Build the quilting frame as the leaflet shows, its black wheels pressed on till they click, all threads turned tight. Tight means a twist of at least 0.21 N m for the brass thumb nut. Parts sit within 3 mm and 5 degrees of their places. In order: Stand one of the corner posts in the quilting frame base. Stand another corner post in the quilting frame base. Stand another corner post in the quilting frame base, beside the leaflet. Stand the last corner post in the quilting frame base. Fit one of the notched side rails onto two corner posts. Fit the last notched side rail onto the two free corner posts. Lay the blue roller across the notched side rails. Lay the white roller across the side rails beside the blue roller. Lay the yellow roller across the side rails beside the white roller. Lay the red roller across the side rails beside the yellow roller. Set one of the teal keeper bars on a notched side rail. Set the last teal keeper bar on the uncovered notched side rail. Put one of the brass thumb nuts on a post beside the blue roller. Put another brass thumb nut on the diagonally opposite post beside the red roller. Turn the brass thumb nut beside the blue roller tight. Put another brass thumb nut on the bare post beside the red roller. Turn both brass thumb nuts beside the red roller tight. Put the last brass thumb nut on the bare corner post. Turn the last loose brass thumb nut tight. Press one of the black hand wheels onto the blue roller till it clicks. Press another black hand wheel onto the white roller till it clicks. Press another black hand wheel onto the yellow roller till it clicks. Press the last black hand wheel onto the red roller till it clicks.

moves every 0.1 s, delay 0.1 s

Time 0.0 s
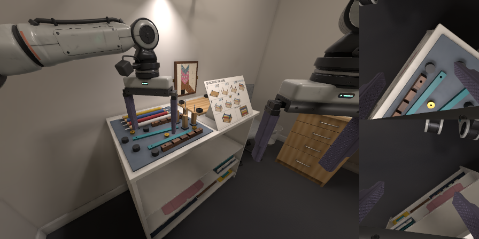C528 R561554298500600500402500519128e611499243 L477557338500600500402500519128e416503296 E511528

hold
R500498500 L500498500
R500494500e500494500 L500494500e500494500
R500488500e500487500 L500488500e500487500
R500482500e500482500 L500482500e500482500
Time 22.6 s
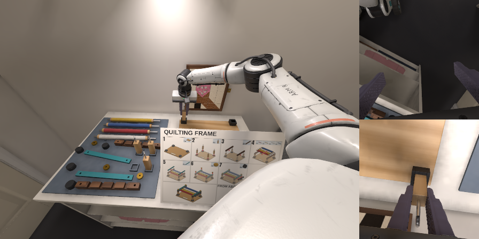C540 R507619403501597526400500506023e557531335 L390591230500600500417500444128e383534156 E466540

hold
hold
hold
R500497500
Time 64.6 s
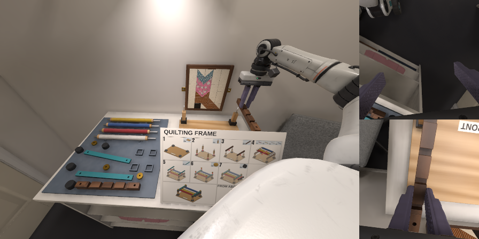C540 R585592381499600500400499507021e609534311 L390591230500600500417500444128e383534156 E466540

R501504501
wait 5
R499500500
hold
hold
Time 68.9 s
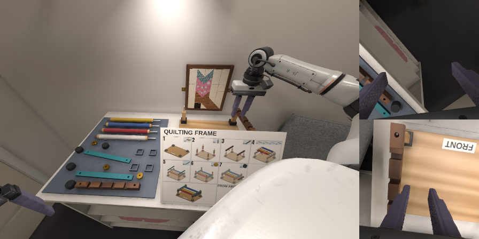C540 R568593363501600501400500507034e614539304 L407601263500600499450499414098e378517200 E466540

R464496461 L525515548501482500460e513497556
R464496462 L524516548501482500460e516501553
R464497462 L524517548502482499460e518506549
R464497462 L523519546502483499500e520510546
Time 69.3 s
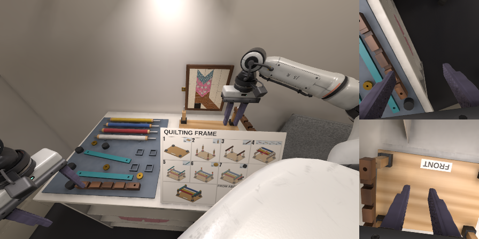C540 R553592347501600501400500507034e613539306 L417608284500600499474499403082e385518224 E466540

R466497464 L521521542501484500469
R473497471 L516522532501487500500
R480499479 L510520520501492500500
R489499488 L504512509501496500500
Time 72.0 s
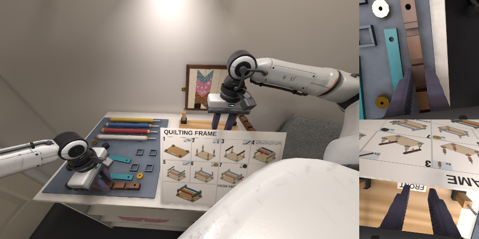C540 R538591331500600500400500506034e610535310 L426633301500600500498500400021e394533241 E466540

hold
R500487500 L500484500e501489500
R500473500 L500467500e499479495
R500463500 L500454500e498475492
R500458500 L500448500e499474491
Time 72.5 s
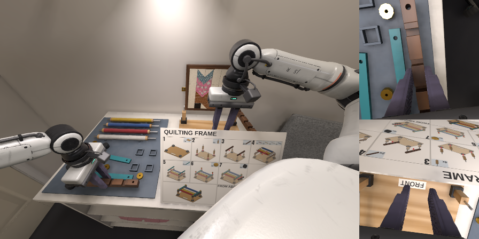C540 R538581331500600500400500506034e608532311 L426621301500600501498501400021e393525239 E466540

R500456500 L500445500e500474491
R500459499 L500446500e502475492
R500468499 L500446500e503475492
R500478500 L500446500e505476493
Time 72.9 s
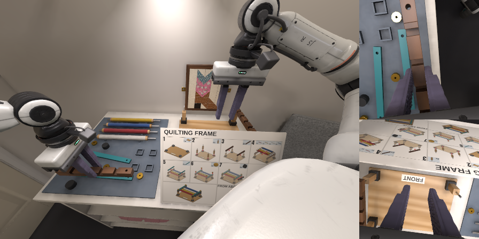C540 R538564331500600500400500506034e605527313 L426598301500600501498501400021e393514235 E466540

R500489501 L500446500e506477493
R501497500 L500446500e507479494
L500446500e509479496
R500500500 L500449500e510480497
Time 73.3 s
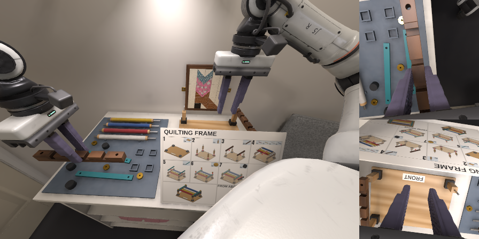C540 R538561331500600500400500506034e604525314 L426574301500600500498500400021e396504232 E466540

L500459500
L500471500
L500485500
hold
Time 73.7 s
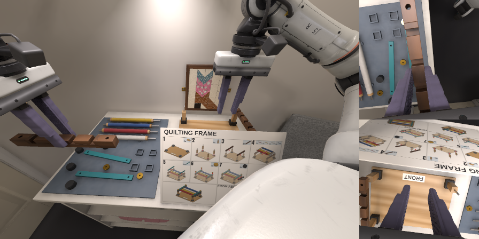C540 R538561331500600500400500506034e604525314 L426560301500600500498500400021e399499231 E466540

hold
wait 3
B500500496
B500500489
B500500480
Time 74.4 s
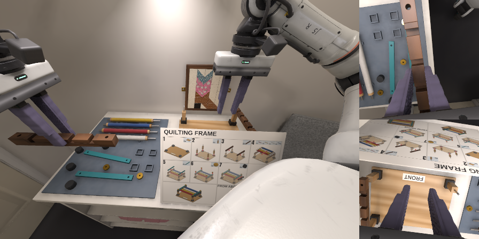C540 R538561331500600500400500506034e605525313 L426560301500600500498500400021e399500232 E466540

B500500471
R501500500 L501500501 B500500463
B500500455
R501500500 B500500448
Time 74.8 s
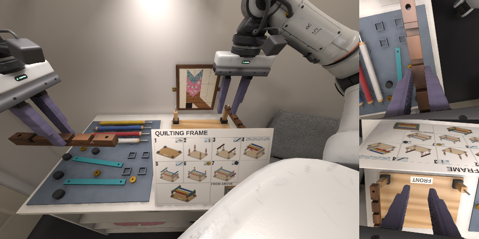C540 R538561331500600500400500507034e606525312 L426561301500600500498500400021e399500233 E466540

L501499500500501500500 B500500442
B500500437
B500500432
B500500427
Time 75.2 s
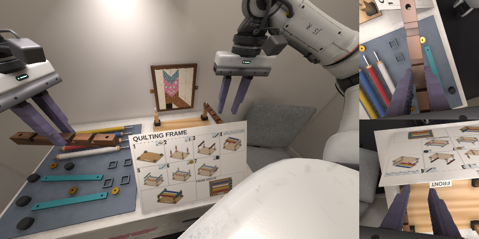C540 R539561331500600500400500506034e607525311 L426560301500600500497500400021e399500234 E466540

R501500500 B500500423
R501500500500501500500 B500500420
B500500419
B500500418
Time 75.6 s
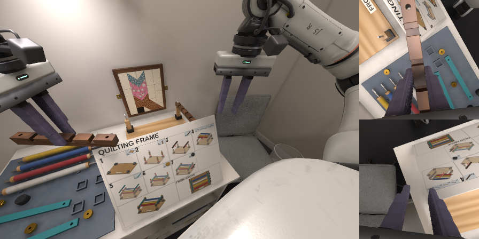C540 R539561331500600500400500507034e608526311 L426560301500600500497500400021e400500235 E466540

B500500418
B500500419
B500500421
L500500500 B500500424
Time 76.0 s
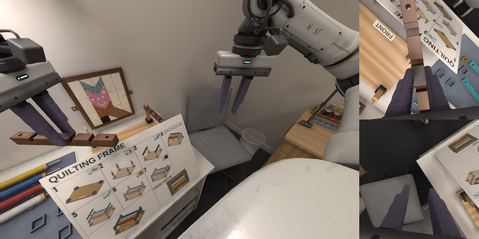C540 R539561331500600500400500507034e607526311 L426560301500600500497500400021e399500235 E466540

B500500427
B500500431
B500500436
B500500443
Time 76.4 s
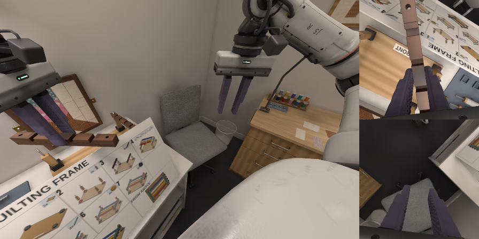C540 R539561331499600500400499507034e607526311 L426560301500600500497500400021e399500234 E466540

B500500449
R499500500 B500500456
B500500463
B500500471
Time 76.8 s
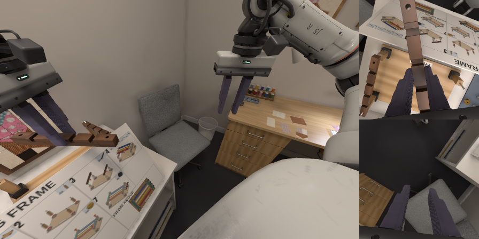C540 R539561331500600500400499507034e606525312 L426560301500600500497500400021e399500233 E466540

L499499499 B500500480
R499500500500499500500 B500500488
L499500499500499500500
hold
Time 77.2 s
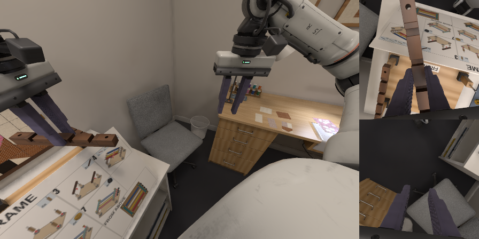C540 R538561331499600500400499507034e604525314 L426560301500600500497500400021e399500231 E466540

hold
hold
hold
E509500
E531500
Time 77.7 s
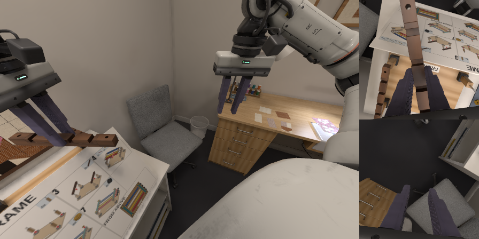C540 R538561331500600500400500507034e604525314 L426560301500600500498500400021e399500231 E466540

E562500
E595500
E622500
E642500
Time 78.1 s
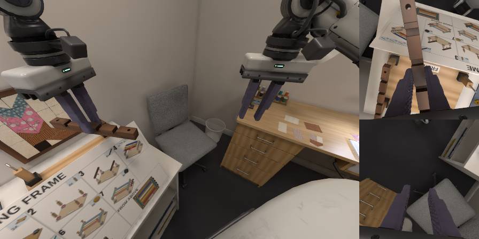C540 R565561316500600500406500534034e624525281 L449560319500600500470500405021e403500259 E482540

E651500
E650500
E637500
E615500
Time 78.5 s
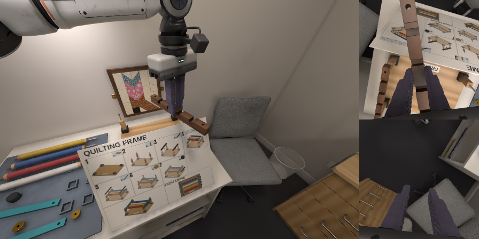C540 R604561259500600500445500584034e630525196 L512560331500600500419500442021e440500310 E519540

E585500
E551500
hold
hold
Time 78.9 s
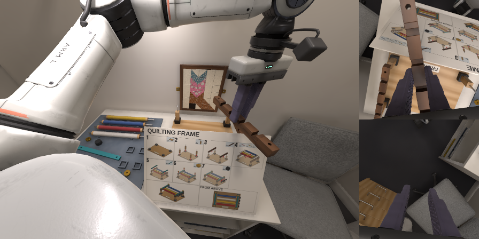C540 R608561220500600500478500598034e611525152 L547560320500600500403500474021e473500325 E539540

hold
hold
hold
hold
L494491507500502500500
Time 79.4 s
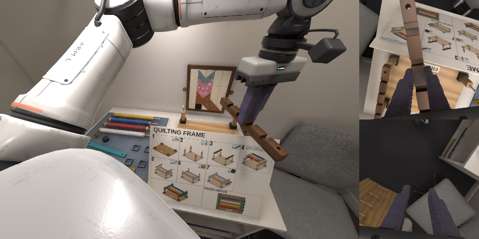C540 R608561218500600500480500598034e609525150 L549560319500600500403500476021e475500326 E540540

L486485516500503500500
L477488527500505500500
L469497536500507500500
L465505540500508500500e467509513
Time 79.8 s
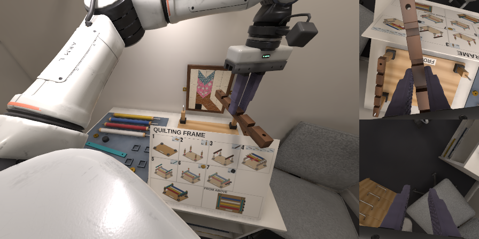C540 R608561218500600501480499598034e609525150 L540556330501600500401501483021e465501330 E540540

L465508539500508500500e467509511
L466510539500508501500e470511509
L466512539500508501500
L466515539501507501500
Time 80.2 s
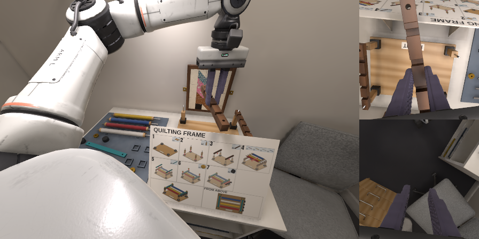C540 R608561218500600501480499598034e609525150 L525561347500600499400500495021e452506334 E540540

L467517538501507500500
L468521536500508500500
L469525535500508500500e478514503
L472530532501507500500
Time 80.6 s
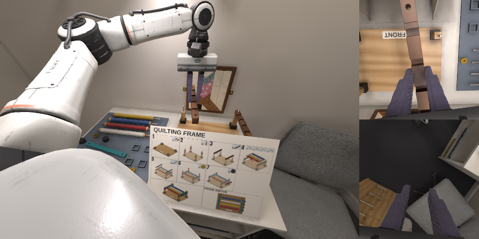C540 R608561218500600501480499598034e609525150 L511570363500600499400501507021e441513336 E540540

L475534529501506500500
L480540523500505501500
L486543517500504501500
L492537510501503500500
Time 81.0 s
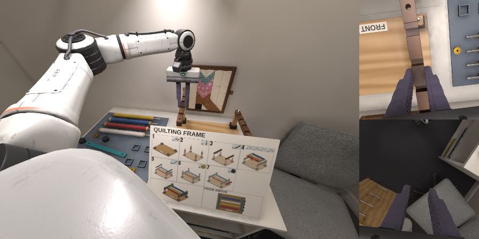C540 R608561218500600501480500598034e609525150 L502587373500600499401500515021e436521338 E540540

L497527504
L499514500
hold
hold
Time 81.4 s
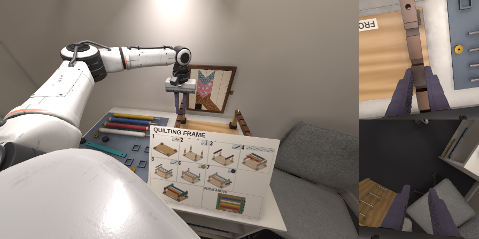C540 R608561218500600500480500598034e609525150 L501595374500600500401500516021e434525339 E540540

L500499500
L500500500
L500504500
L500509500e500500500
L500512500e500501500
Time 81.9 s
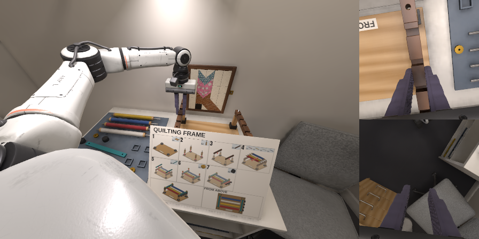C540 R608561218500600500480500598034e609525150 L501597374500600500401500516021e434525339 E540540

L501511500e502502501
L500511500
L500510500
L499507500
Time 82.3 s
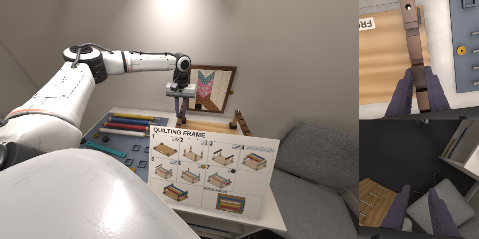C540 R608561218500600500480500598034e609525150 L501602374500600500401500516021e435526339 E540540

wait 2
L501499500
L501500500
L500506500
L500512500
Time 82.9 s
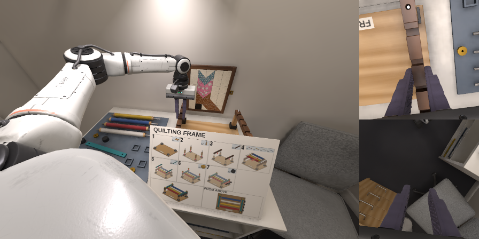C540 R608561218500600500480500598034e609525150 L501603374500600500401500516021e435527339 E540540

L500514500
L500513500500500500513
L500508500
hold
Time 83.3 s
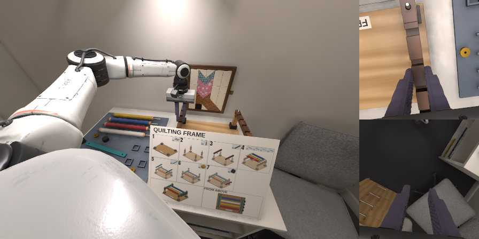C540 R608561218500600500480500598034e609525150 L501608374500600500401500516021e435529339 E540540

hold
hold
hold
L499498500
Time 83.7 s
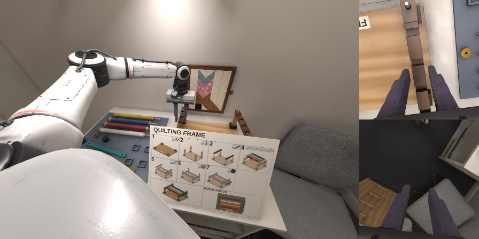C540 R608561218500600500480500598034e609525150 L501608374500600500401500516034e435529339 E540540

L499487501500499500500
L496477502500497500500
L486480504500492500500
L476488508500487500500
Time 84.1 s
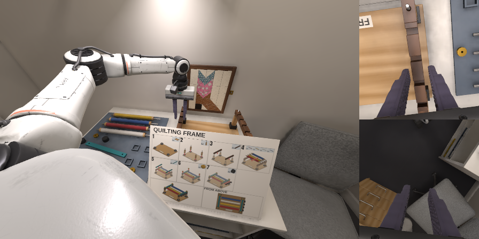C540 R608561218500600501480499598034e609525150 L498601375500600500401500510034e432527339 E540540

L468496511500484500500e479498494
L466501512500482500507
L465504511499482500500
L465505511500482500500
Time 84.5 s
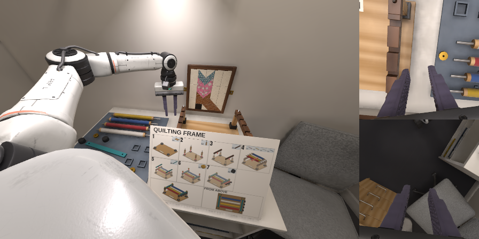C540 R608561218500600501480499598034e609525150 L484601380501600500401501485034e423528336 E540540

L465506512500482500500
L466506512500482500500
L466507512500482501500
L466507512500482501500
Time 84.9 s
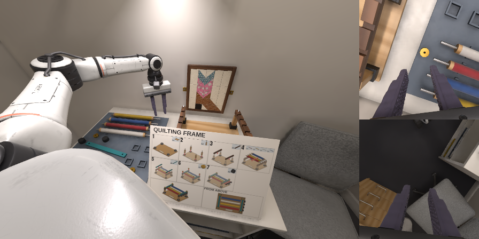C540 R608561218500600501480499598034e609525150 L469604385501600500409501458041e415531333 E540540

L465507511500481500500
L465507511500481500500
L465507512500482500500
L466507512500482501500e492502495
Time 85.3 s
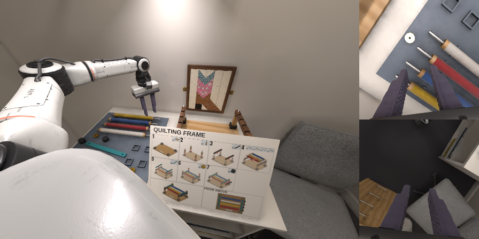C540 R608561218500600501480499598034e609525150 L454607390501600500424501435041e409533330 E540540

L466507512500482501500e493500495
L467507512500482500500
L466507511500482500500
L465508511500482500500
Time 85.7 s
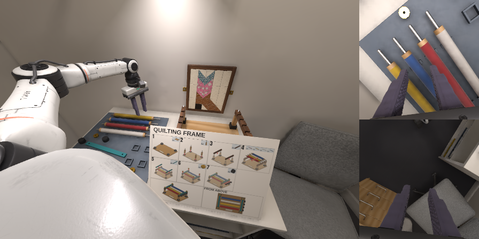C540 R608561218500600501480499598034e609525150 L439610395501600500445500416041e406534328 E540540

L466509512501482500500
L467510512501482501500
L467512511500482501500
L469515510500483500500
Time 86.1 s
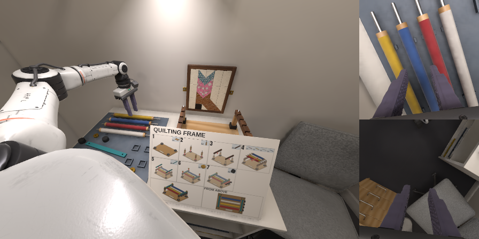C540 R608561218500600501480499598034e609525150 L424614400500600500470500405041e406536328 E540540

L476516509501487500500
L485516506501492501500
L493510503500496501500
hold
